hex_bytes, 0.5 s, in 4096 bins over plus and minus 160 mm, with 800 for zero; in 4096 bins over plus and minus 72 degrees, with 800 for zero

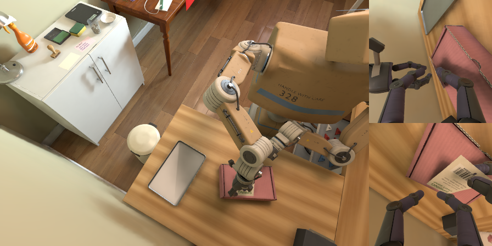R 224 838 89, 11 97 -22, 90 0 45, 26, tips 0 -22 146, 0 21 147. L 260 824 169, -70 43 -57, 35 90 25, 22, tips 0 20 146, 0 -19 146. Base. Camera 1723, -1 90 43, 100 1 0

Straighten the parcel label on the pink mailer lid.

7F38E18817FA8047F6CB380080080080080080086693982E800800800D0B80080E7FF800800800800800800
